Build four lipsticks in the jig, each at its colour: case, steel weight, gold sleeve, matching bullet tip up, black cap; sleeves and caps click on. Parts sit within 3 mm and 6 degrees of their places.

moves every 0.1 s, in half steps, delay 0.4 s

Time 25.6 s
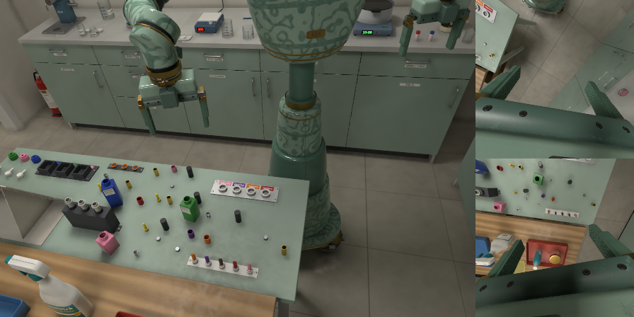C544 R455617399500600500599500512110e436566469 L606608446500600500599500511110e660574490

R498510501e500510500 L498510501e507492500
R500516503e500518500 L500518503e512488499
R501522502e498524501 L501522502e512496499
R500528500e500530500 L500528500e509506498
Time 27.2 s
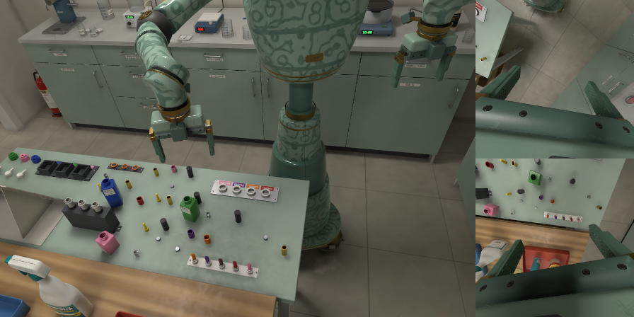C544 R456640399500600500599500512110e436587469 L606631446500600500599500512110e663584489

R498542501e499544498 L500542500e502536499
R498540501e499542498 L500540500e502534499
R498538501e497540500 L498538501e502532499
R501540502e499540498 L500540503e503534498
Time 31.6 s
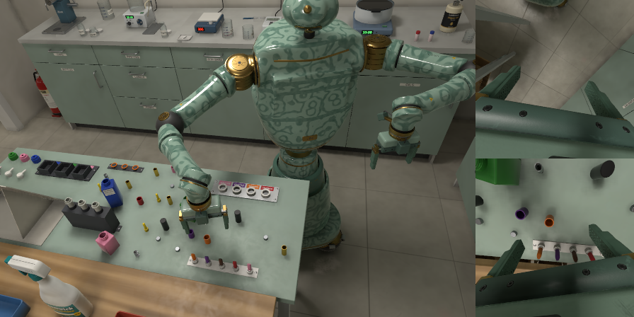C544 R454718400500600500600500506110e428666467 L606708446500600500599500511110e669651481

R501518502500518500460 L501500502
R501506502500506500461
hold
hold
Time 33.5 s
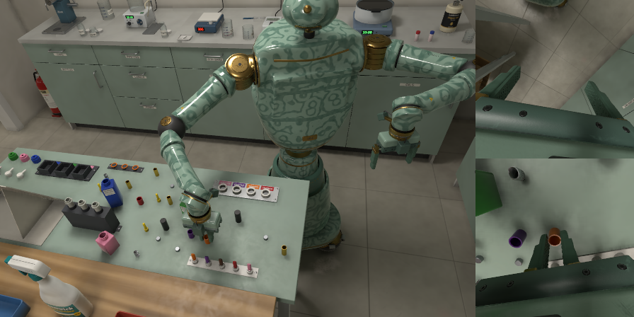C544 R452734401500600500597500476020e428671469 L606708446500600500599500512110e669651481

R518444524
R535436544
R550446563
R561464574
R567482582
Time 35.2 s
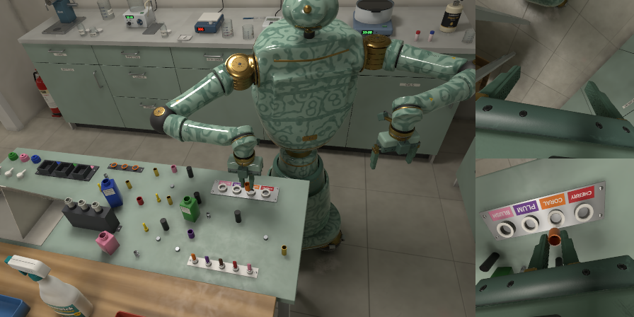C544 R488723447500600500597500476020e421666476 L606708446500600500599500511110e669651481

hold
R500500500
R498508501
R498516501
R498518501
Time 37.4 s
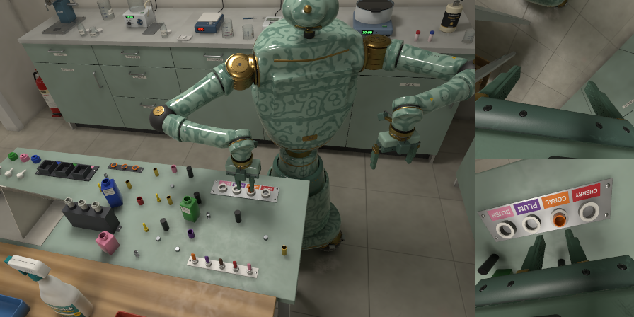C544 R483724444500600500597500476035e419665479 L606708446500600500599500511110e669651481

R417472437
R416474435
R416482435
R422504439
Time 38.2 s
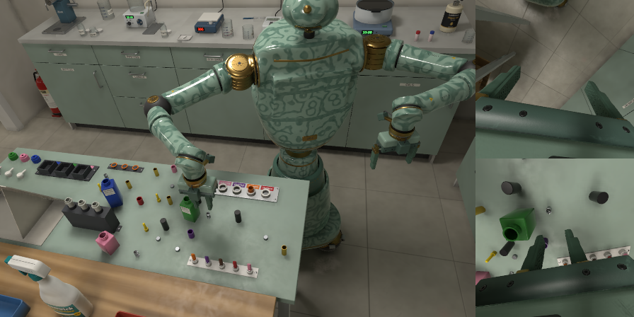C544 R450713416501600500597499476035e417659481 L606708446500600500599500511110e669651481

R496542498
R501522502
R501508502
hold
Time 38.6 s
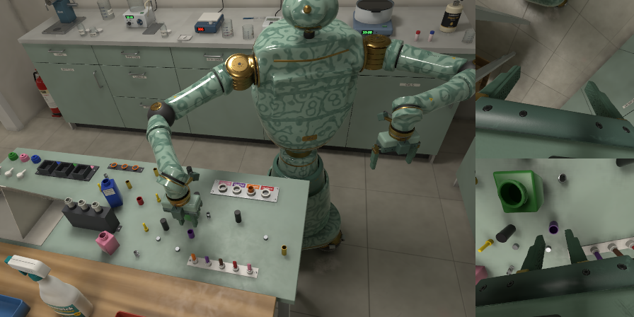C544 R439723407501600501597499476035e420664477 L606708446500600500599500511110e669651481

hold
hold
R501516502
R501530502
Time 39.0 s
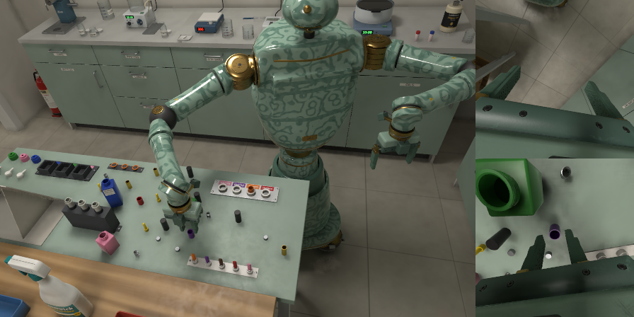C544 R438729407501600500597499476035e420666477 L606708446500600500599500512110e669651481

R500528503
R498514501500500500480
R500504500
hold
R501502502
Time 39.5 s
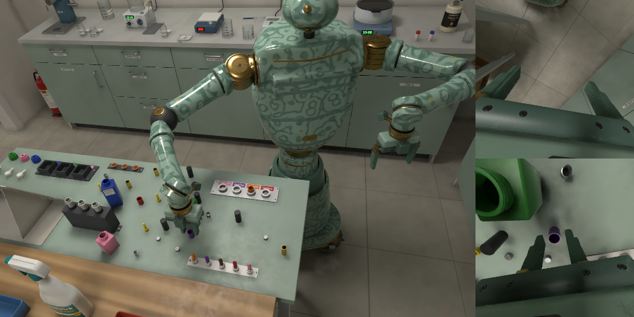C544 R438733407501600500597499476035e421667477 L606708446500600500599500511110e669651481

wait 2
R501484502
R502462503
R509432508
R516414518
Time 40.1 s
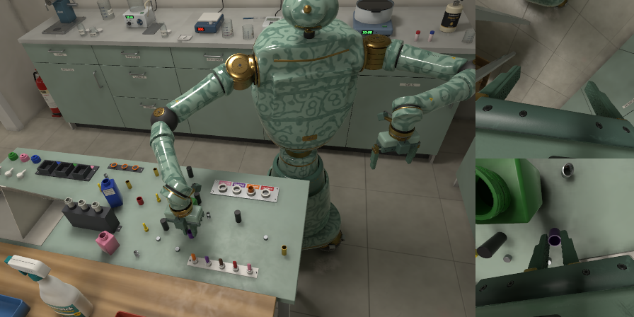C544 R438734407500600500597500476020e421668477 L606708446500600500599500511110e669651481

R531412534
R544424552
R556444568
R565466576
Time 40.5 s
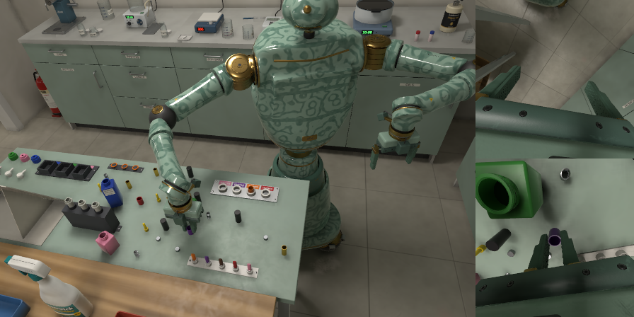C544 R439727408500600500597500476020e420665478 L606708446500600500599500512110e669651481

R571484581
R573498583
R573510583
R571518581
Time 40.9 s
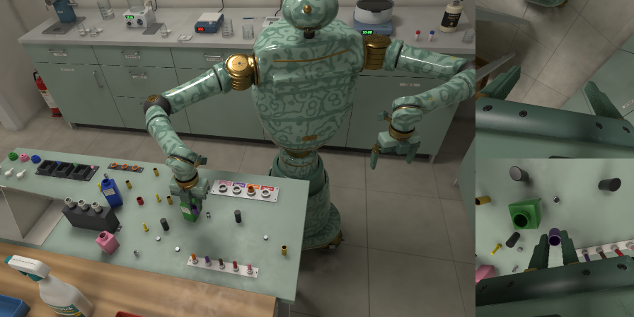C544 R447711418500600499597500476020e416658484 L606708446500600500599500512110e669651481

R567530579
R564542575
R553554560
R537558542
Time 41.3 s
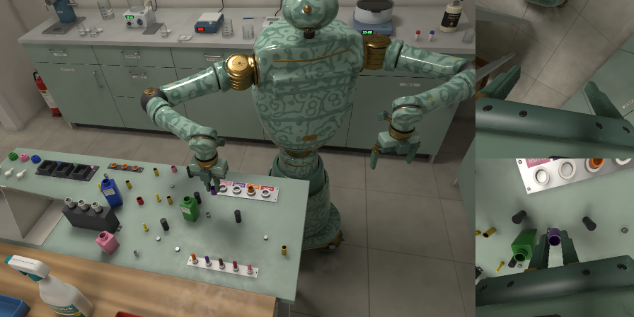C544 R461710434500600499597500476020e413656489 L606708446500600500599500512110e669651481

R521550524
R508536511
R502520503
hold
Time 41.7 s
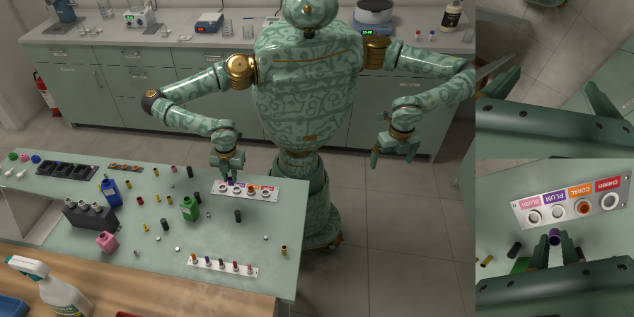C544 R473717448500600500597500476020e413658489 L606708446500600500599500511110e669651481

R500500500
hold
hold
R500504503
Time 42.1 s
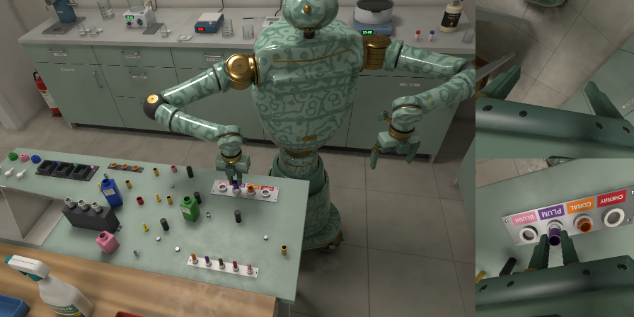C544 R476726452500600500597500476020e414661488 L606708446500600500599500511110e669651481

R500510503
R501516502
R500518500
R500518500
R500518503500500500510
hold
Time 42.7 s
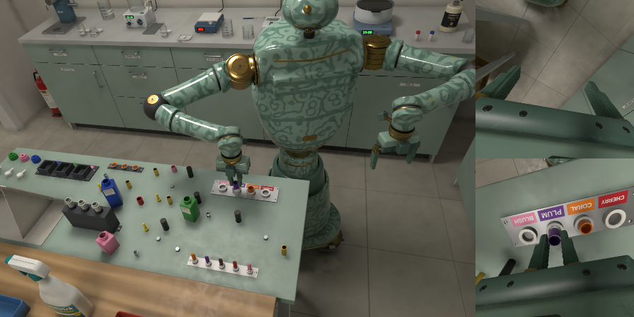C544 R476728452500600500597500476020e414661489 L606708446500600500599500512110e669651481

R500504500
R500500500
hold
hold
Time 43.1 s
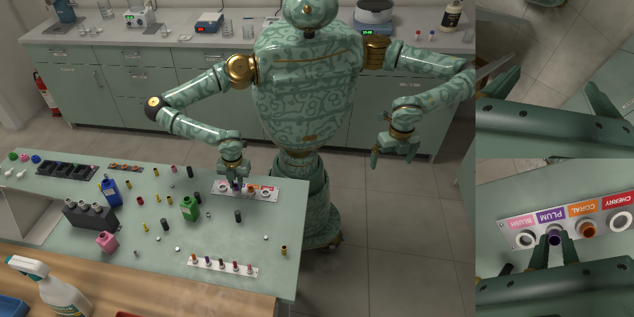C544 R476732452500600500597500476031e415663488 L606708446500600500599500511110e669651481

hold
R497478502
R488460507500500500505
R458454524
R426460541
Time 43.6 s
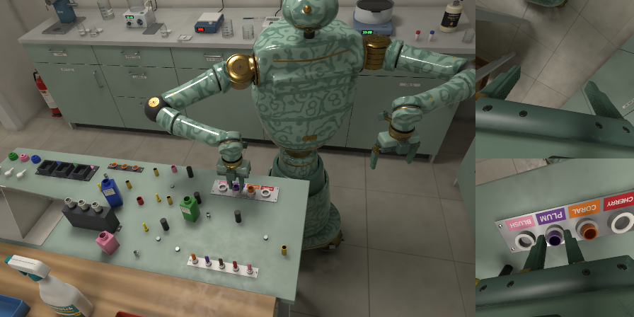C544 R476732453500600500597500476030e415663488 L606708446500600500599500511110e669651481

R405470554
R399480556e492410619
R396486555e506422618
R396490555e517432612
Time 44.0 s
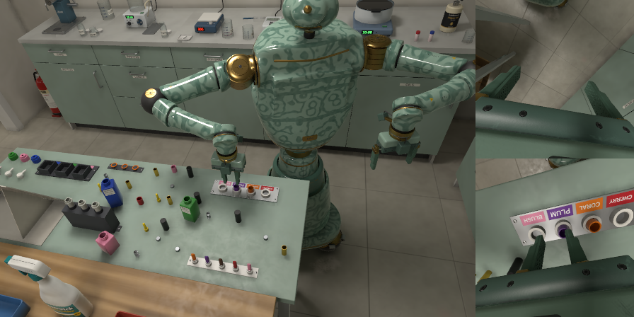C544 R471725455500600500597500476035e412658493 L606708446500600500599500511110e669651481

R396494558e525442604
R398496557e529454591
R396500555e529468578
R398506554e525480564
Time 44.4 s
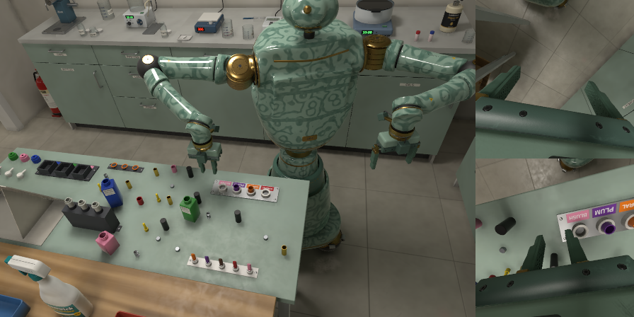C544 R452721465500600500597500476035e409639517 L606708446500600500599500512110e669651481

R408520551e519494546
R422530543e510506527
R449534528e501512512
R474530515e496512498
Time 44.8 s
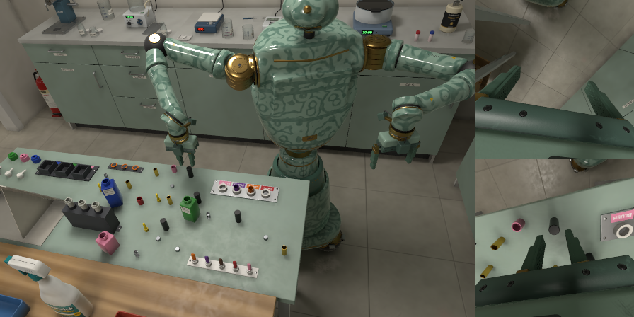C544 R428721477501600500597499476035e415629537 L606708446500600500599500512110e669651481

R491520504e495508494
Re498504497
hold
hold
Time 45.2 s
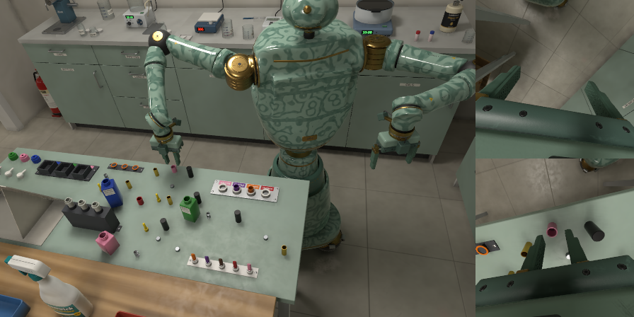C544 R414727485501600500597499476035e417630544 L606708446500600500599500512110e669651481

R500516500
R500532500
R500528500
R500514500500500500480
R501504502
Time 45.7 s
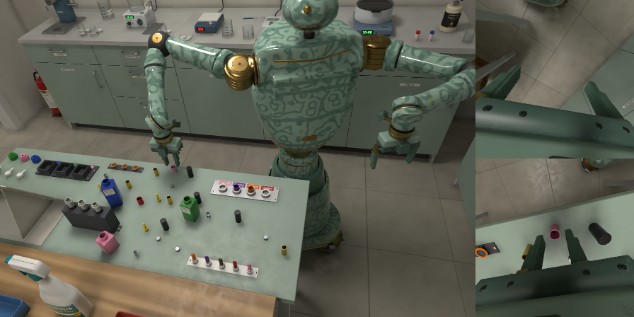C544 R413729485500600500597500476035e417631543 L606708446500600500599500511110e669651481

R501502502
hold
hold
hold
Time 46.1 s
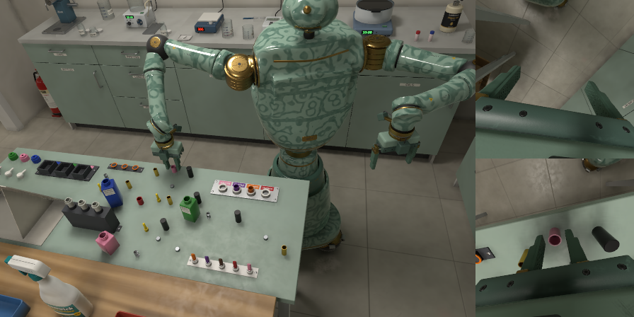C544 R413734485500600500597500476024e415633541 L606708446500600500599500511110e669651481

hold
R502484499
R505462496
R517438490e513478518
R536426481e512476513
R558434467e504480495
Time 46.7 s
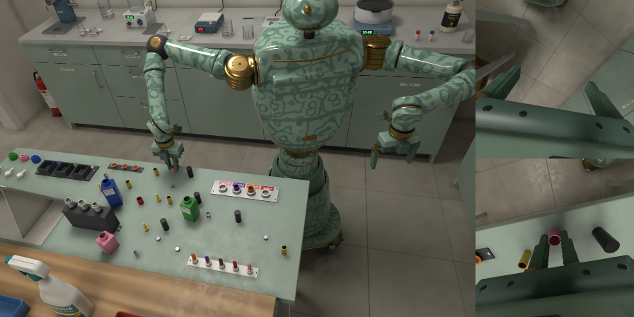C544 R413734485500600500597500476020e415633541 L606708446500600500599500512110e669651481

R576452455e492488469
R588476447e480504447
R591492444e474518432
R591506444e470532420
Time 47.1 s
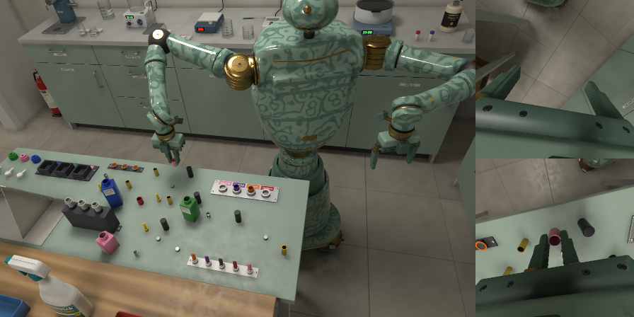C544 R417723483500600500597500476020e417628544 L606708446500600500599500511110e669651481

R591512444e469544413
R591518444e473558405
R590522447
R581526451
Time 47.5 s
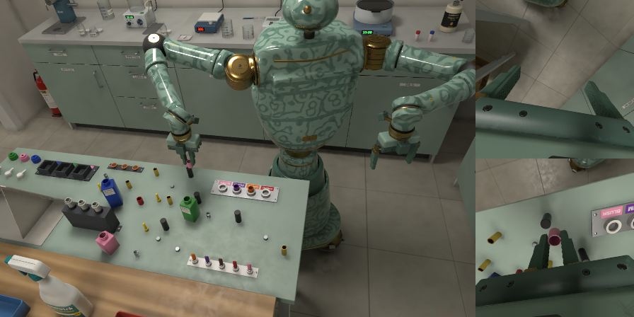C544 R436717471500600500597500476020e414628534 L606708446500600500599500511110e669651481

R567528459
R544528475
R523526488
R509516496
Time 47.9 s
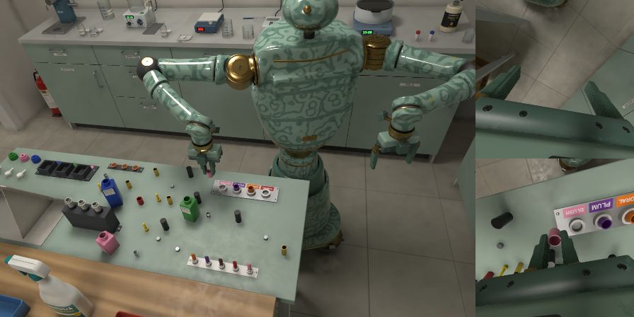C544 R455721461500600501597500476020e409640514 L606708446500600500599500511110e669651481

hold
hold
hold
hold
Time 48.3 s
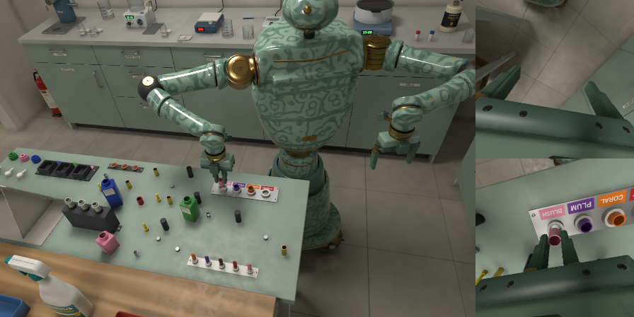C544 R463726456500600501597500476020e410651501 L606708446500600500599500511110e669651481

R500506500
R500512500
R498516501
R498516501
R501518502
R501518502498500501510
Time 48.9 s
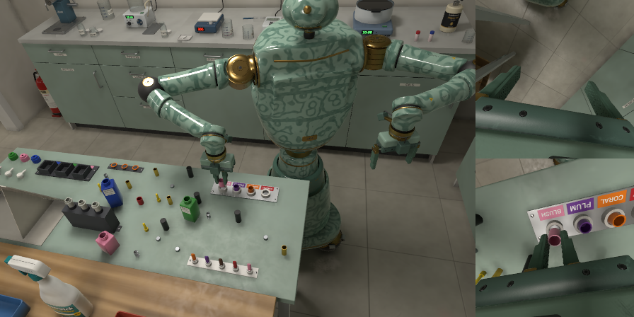C544 R463727456500600500597500476020e410652501 L606708446500600500599500512110e669651481

R500512500
R500504500500500500500
hold
hold
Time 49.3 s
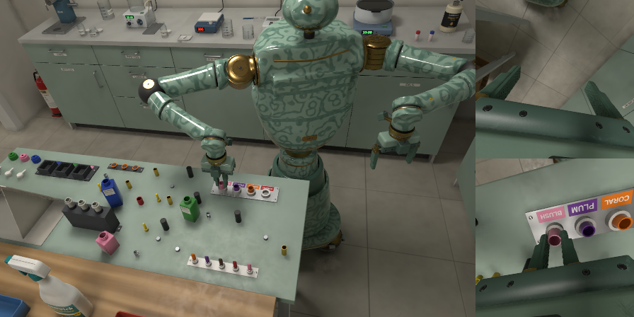C544 R463730456500600500597500476020e410653500 L606708446500600500599500512110e669651481

hold
R498480501500504500500
R493460500500506500505
R463448498500510500500
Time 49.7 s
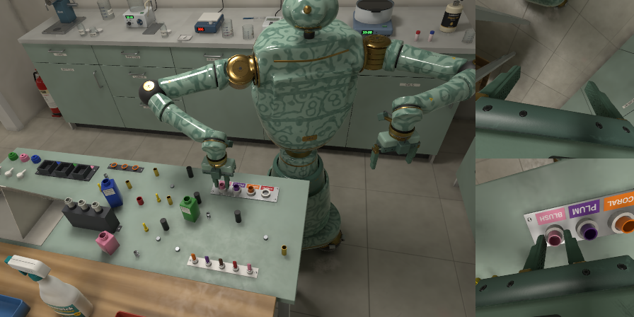C544 R463732456500600500597500476030e410654499 L606708446500600500599500511110e669651481

R431452495500514500500
R406464491500520500500
R394478489500524500500
R392490489500526500500e503472540
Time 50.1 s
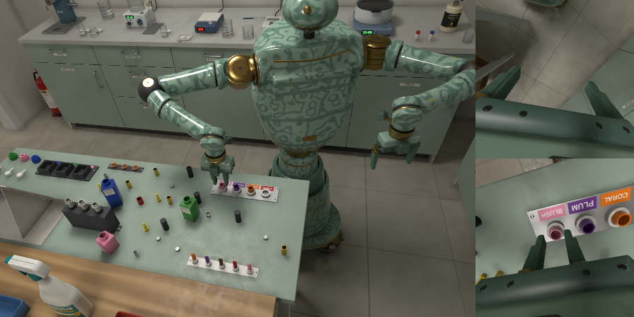C544 R462727456500600500596500473035e410652501 L606708446500600500599500512110e669651481

R390496490500526500500e502484533
R389500489500528500500
R389504489500530503500
R390506490500530503500
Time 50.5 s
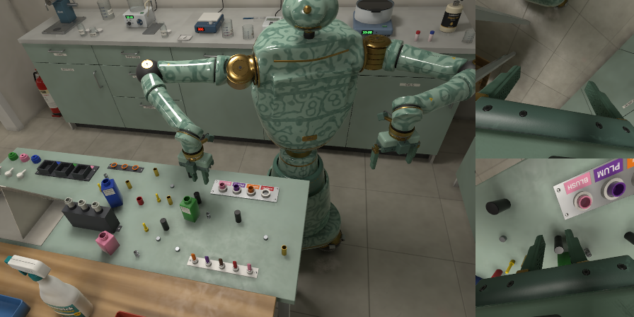C544 R442721453501600500591500459035e409641511 L606708446500600500599500511110e669651481

R390508490501528502500
R392510489500526500500
R394514489498524501500
R403518491500522503500
